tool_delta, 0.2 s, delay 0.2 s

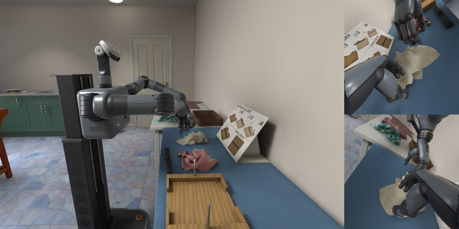R 71 409 1115, 0 100 0, 34 0 94, 50, tips 17 14 124, 27 80 125, 6 80 125, -16 80 121. L 126 425 1278, 1 100 0, -55 0 84, 40, tips 17 -18 123, 26 -75 125, 6 -75 125, -15 -76 121. Base. Camera 502, 0 25 97, 100 0 0

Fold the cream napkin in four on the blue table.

R517527536499500476499t500500501i500501500m500500500r500500500 L480520497500500500501t500501500i500500500m500500499r500500500 B500500500
